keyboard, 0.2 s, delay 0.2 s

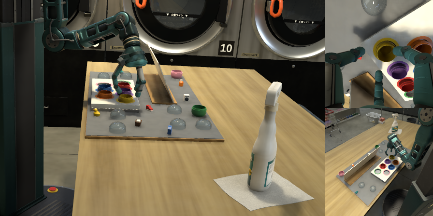R -74 477 1651, 0 100 0, -59 0 81, 66, tips 0 -41 152, 36 21 153, -36 21 152. Base. Camera 560, 2 31 95, 100 -8 0

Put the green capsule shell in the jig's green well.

> d48 f1 s6 e1
